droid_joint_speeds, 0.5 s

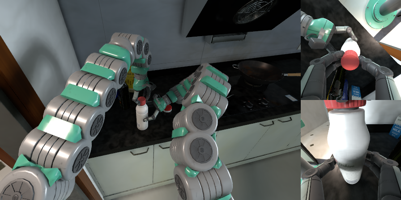R joints 7 19 24 17 24 31 -47, 605 -254 101, 3 91 -41, 100 -4 0, 58, tips 0 -39 145, 12 36 146, -12 37 147. L joints -26 19 -9 6 10 33 -19, 602 -249 216, 0 0 -100, -47 88 0, 32, tips 0 24 145, 12 -23 146, -12 -25 146. Camera 27 -35 750, 69 -32 -65, -42 -91 0

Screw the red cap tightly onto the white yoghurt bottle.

[0.00, 0.00, 0.00, 0.00, 0.00, 0.00, 0.00, 0.65, 0.000, 0.000, 0.000, 0.000, 0.000, 0.000, 0.000, 0.000, 0.000, 0.22, 0.01, -0.14, -0.04, 0.12, 0.02, -1.43, 0.87, 0.000, 0.000, 0.000, 0.000, 0.002, -0.002, 0.000, 0.000, 0.000]
